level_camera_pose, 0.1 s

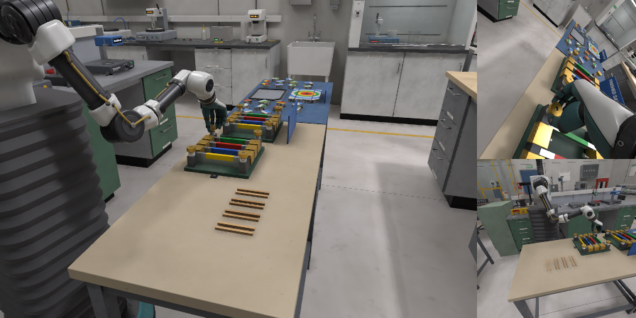R -112 446 1234, 0 100 0, 32 0 95, 24, tips 15 28 124, 22 68 125, 4 67 125, -12 62 122, -28 64 110. Base. Camera 1381, -1 43 90, 100 1 0
R472612559500600500532500595024t500500500i500500500m500500500r500500500l500500500 B500500500

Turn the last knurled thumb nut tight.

R472612559500600500569500572009t500509498i499494498m500494498
